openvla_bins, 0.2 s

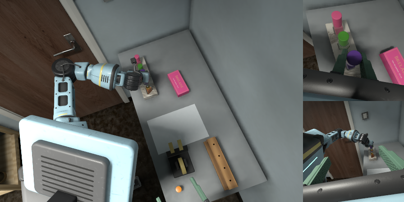R 77 280 669, -47 -77 44, 88 -47 10, 110. L -48 -160 1191, 20 -33 92, 98 13 -16, 28. Base. Camera 1171, -11 -37 -92

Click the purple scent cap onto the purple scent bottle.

128 128 128 128 128 128 255 129 131 133 126 129 128 30 128 128 128
